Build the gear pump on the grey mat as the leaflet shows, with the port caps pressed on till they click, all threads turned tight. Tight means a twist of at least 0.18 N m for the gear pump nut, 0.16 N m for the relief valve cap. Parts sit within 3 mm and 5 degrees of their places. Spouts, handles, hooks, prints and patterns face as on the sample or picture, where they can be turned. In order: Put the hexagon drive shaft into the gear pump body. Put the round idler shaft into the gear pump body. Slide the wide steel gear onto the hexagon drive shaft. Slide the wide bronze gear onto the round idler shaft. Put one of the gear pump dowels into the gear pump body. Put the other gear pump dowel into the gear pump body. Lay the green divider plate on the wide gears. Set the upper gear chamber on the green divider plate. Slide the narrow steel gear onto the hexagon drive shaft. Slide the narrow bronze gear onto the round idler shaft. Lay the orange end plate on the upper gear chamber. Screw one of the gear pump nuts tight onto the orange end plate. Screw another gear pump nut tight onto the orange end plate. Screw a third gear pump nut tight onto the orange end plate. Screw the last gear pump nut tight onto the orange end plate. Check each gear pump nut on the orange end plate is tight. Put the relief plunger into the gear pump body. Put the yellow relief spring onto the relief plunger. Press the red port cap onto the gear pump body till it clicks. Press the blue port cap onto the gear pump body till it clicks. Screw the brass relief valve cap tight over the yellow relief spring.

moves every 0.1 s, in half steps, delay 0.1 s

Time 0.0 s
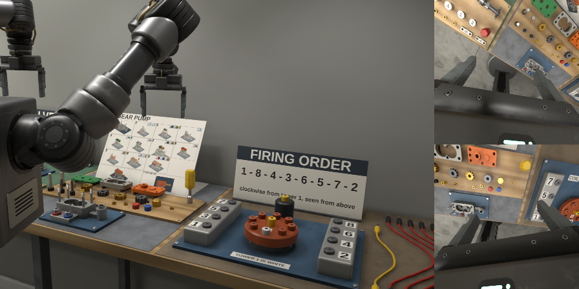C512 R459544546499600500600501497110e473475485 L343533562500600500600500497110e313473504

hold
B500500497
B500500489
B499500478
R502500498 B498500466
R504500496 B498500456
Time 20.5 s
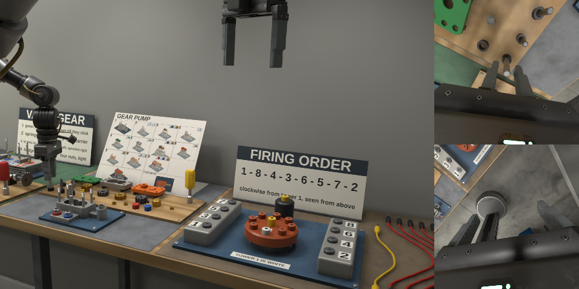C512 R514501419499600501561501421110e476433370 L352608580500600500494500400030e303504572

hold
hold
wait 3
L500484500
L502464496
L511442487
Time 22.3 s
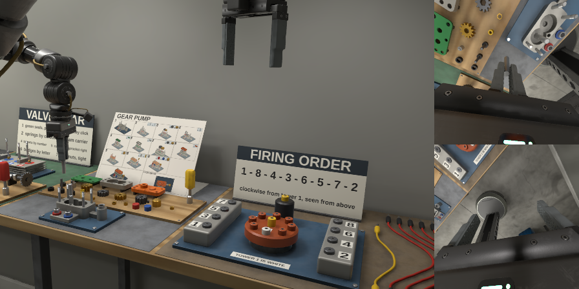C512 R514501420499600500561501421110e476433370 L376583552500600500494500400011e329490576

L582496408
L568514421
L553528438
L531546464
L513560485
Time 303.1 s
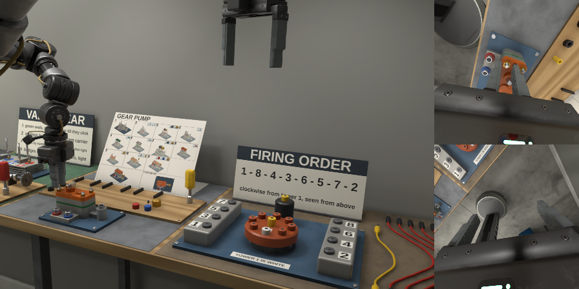C512 R514501419499600501561501421110e477433369 L380598530500600501525499597020e350500574

L498514502500492500500
L498520502
L498522500
L500516500
hold
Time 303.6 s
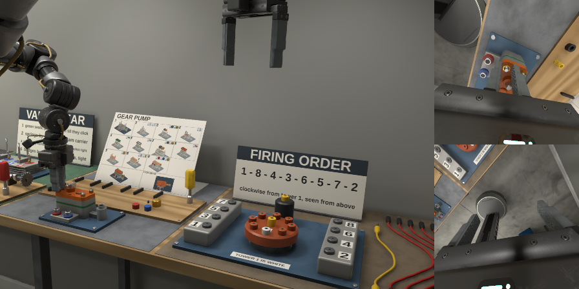C512 R514501420499600501561501421110e477433369 L380601531500600501522499598020e350502574

L500500500
L500498500500498500480
hold
L500500500
hold
hold
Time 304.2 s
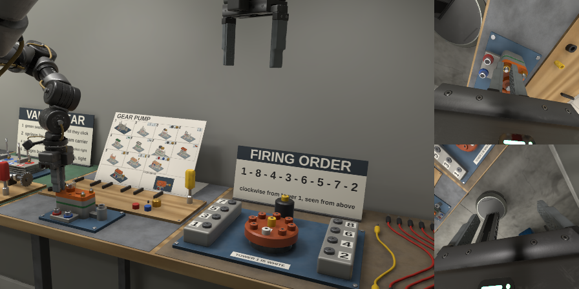C512 R514501419499600501561501421110e477433370 L380602531500600500521499598013e350503574

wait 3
L500500500500516500500
L500500500500530500500e502496500
L500500500500540500500
L500500500500540500500
L500500500500528500500
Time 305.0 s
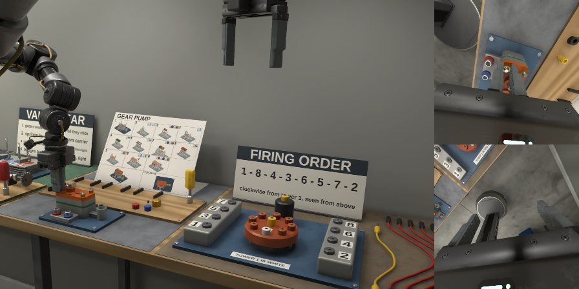C512 R514501419499600501561501421110e477433370 L380602531500600500532500595012e350503574

hold
hold
hold
L498500500500502500510
L498500500500502500504
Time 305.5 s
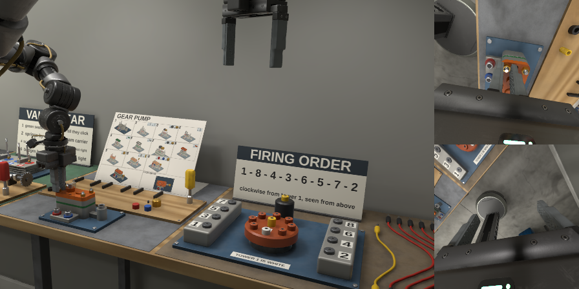C512 R514501419499600501561501421110e477433370 L380602531500600500545500589013e350503574

hold
L500500500
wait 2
L500492500
L500478500
L499468508500498500506
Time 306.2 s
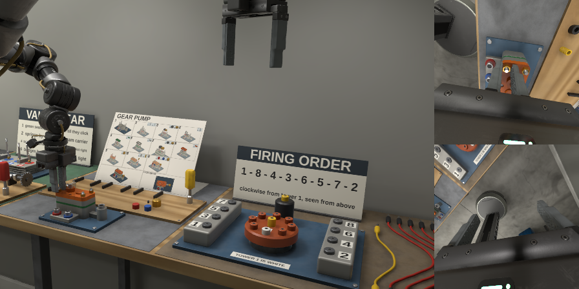C512 R514501419499600501561501421110e477433370 L380602531500600500546500589017e350503574

L496466524500494500500
L490474551500486500500
L483484583500478500500
L479498609500472500500e401488508
L476508621500468500500e409494503
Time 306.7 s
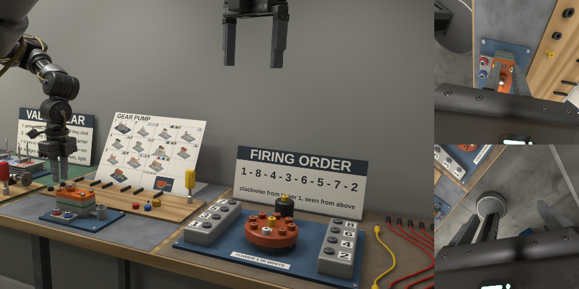C512 R515501419499600501561501421110e477433369 L379595539500600500539500592023e340497576

L478516625500466500500e424498500
L476520622500466500500
L478524623502468500500
L476530621502468500500
L479536613502470500500
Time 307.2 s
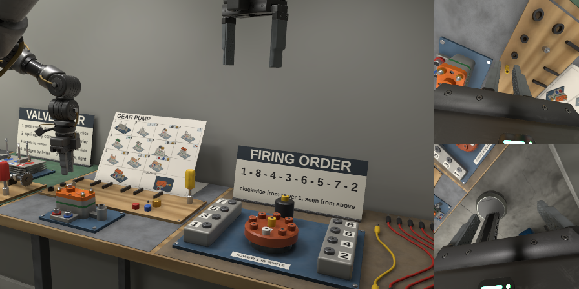C512 R514501419499600501561501421110e477433370 L374598567500600500514500599023e322497576

L482540599500474500500
L486540575500480500500e500530498
L492536548502488500500e506532500
L496526522502494500500e506522500
hold
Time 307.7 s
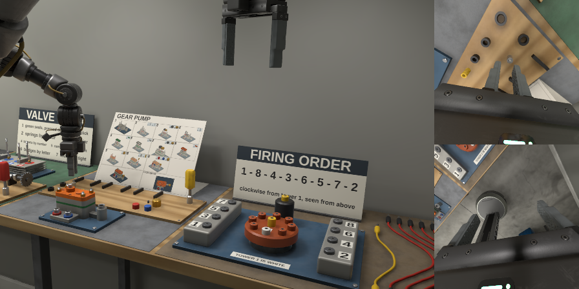C512 R514501420499600500561501421110e477433370 L370607588500600499494501600023e321504576

hold
hold
L500500500
hold
hold
L500502500500496500500
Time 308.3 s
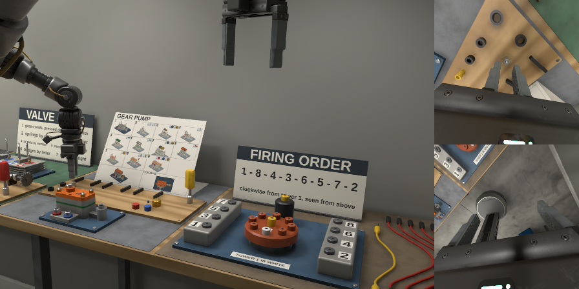C512 R514501420499600500561501421110e477433370 L370609589500600500493500600023e321505576

L500506498500490500500
L500514498500486500500
L498522500500486500500
L498526500500490500500
L500522500
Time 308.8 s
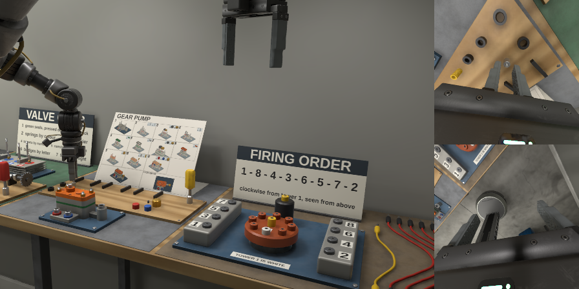C512 R514501419499600501561501421110e477433370 L369611589500600500486500599023e322506576

L500514500
hold
hold
L500498500500500500477
hold
hold
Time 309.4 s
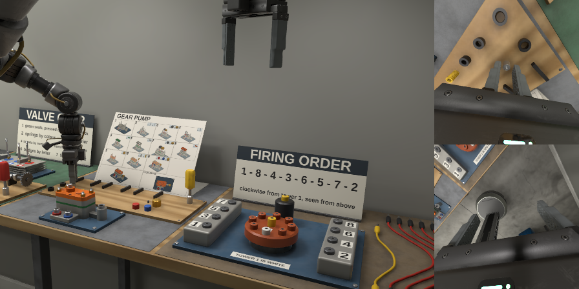C512 R514501419499600501561501421110e477433370 L369614589500600500484500599023e323508576

hold
hold
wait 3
L505486492
L509472483500496500500
L527454460500492500500
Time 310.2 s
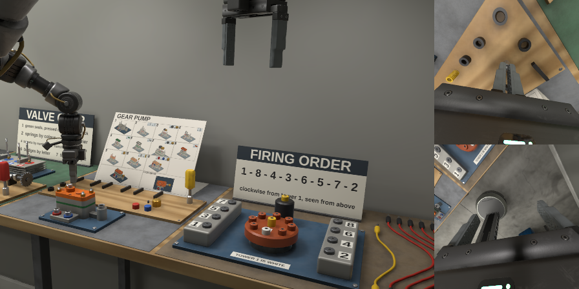C512 R514501420499600501561501421110e477433370 L369614589500600500484500599005e322507576

L541446437500486500500
L557440416500484500500
L564442405500482500500e546476504
L568448401500480500500e566476505
L568454399498480502500
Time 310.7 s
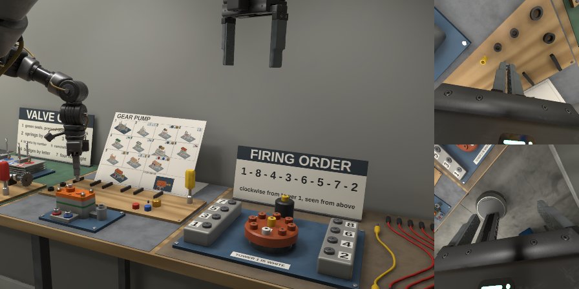C512 R514501420499600500561501421110e477433370 L379602574500600501474499597005e326503576

L570458397498478500500
L568462397498478500500
Re500500498 L571466395500478500500e604482484
L571472395500480500500e616470475
L573480393500478500500e625466466
